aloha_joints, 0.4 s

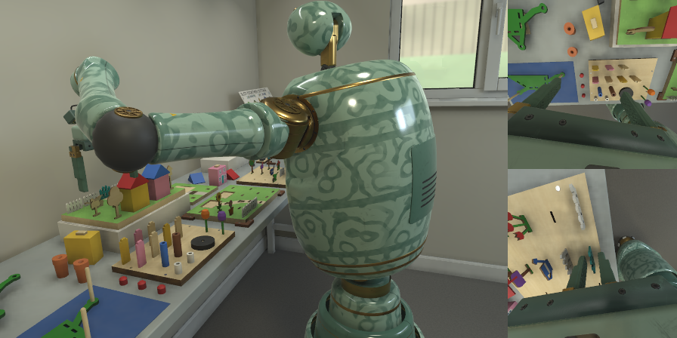R joints 105 71 -108 108 113 -90 -41, 463 -378 23, 0 0 -100, -97 -26 0, 22. L joints 131 84 -100 113 150 -135 80, 404 439 207, 0 0 -100, 0 -100 0, 110. Torso joints 242. Base. Camera -338 862 420, 61 -75 -25, -79 -62 -5
[2.288, 1.474, -1.744, 1.968, 2.620, -2.352, 1.390, 1.00, 1.835, 1.237, -1.877, 1.892, 1.974, -1.573, -0.709, 0.20, 0.242, 0.000, 0.000, 0.000]

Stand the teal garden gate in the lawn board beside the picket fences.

[2.287, 1.474, -1.744, 1.968, 2.619, -2.350, 1.388, 1.00, 1.834, 1.236, -1.876, 1.891, 1.973, -1.572, -0.710, 0.00, 0.242, 0.000, 0.000, 0.000]
